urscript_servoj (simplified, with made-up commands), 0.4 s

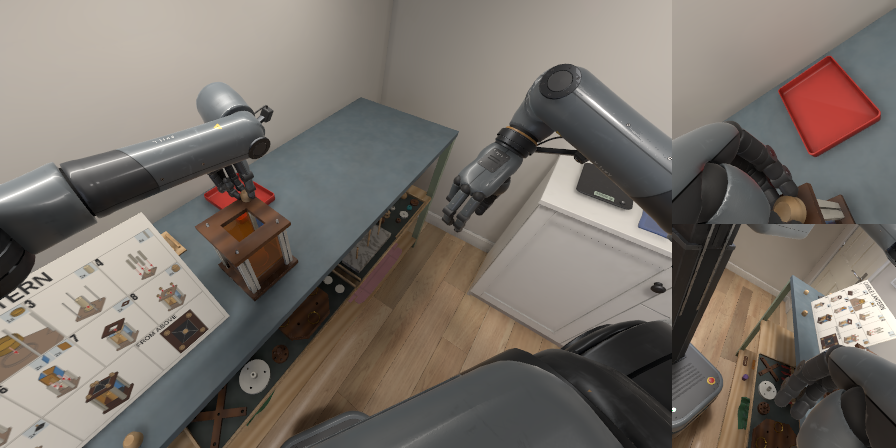R joints -14 76 27 114 122 -101 -76, 369 -400 244, -1 1 -100, -17 99 1, 54, tips 17 11 123, 27 82 125, 6 82 125, -13 40 67. L joints 83 30 -77 78 70 -89 105, 647 8 200, -24 -19 -95, -73 -61 31, 19, tips 17 -29 124, 25 -64 125, 6 -65 124, -13 -40 64. Torso joints 739. Base. Camera 123 -27 641, 61 -23 -76, -35 -94 0
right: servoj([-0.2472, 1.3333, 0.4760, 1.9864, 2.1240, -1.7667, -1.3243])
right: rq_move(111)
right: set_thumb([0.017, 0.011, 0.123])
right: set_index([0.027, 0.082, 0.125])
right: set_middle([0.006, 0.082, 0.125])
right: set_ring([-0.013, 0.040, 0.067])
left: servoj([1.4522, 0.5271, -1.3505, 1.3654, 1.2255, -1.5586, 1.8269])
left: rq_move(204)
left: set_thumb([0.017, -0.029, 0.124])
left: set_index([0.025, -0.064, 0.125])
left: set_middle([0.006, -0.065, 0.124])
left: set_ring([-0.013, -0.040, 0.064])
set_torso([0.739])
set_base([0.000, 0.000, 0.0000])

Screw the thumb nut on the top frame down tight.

right: servoj([-0.2503, 1.3303, 0.4721, 1.9869, 2.1183, -1.7636, -1.3293])
right: rq_move(110)
right: set_middle([0.006, 0.081, 0.125])
right: set_ring([-0.013, 0.040, 0.066])
left: servoj([1.4173, 0.6154, -1.3327, 1.4299, 1.2615, -1.2792, 0.9545])
left: rq_move(243)
left: set_thumb([0.017, -0.037, 0.122])
left: set_index([0.024, -0.058, 0.123])
left: set_middle([0.006, -0.059, 0.122])
left: set_ring([-0.013, -0.040, 0.060])
set_torso([0.742])
set_base([0.000, 0.000, -0.0001])
